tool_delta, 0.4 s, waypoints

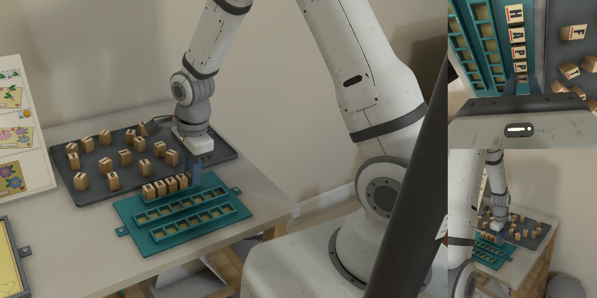R -42 630 810, 0 100 0, -51 0 86, 23. Base. Camera 670, 3 57 82, 100 -5 0

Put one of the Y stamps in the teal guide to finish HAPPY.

R500500501500500500515 B500500500
